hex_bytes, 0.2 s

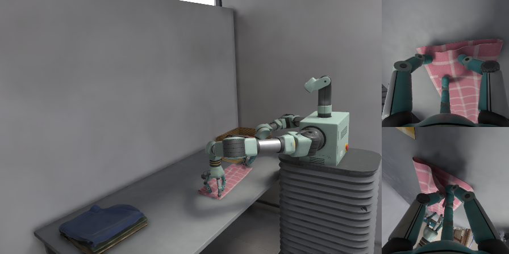R 292 675 1677, -55 82 -16, 58 24 -78, 0, tips 0 -2 146, 11 0 149, 6 6 142. L 83 696 1363, 0 100 0, -95 0 32, 57, tips 0 36 147, 31 -19 147, -32 -19 147. Base. Camera 1492, -2 24 97, 100 8 0

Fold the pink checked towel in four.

8008008008008008009CD8008008008008008008008008008008008008008008008FF800800800800800800800800800800800800
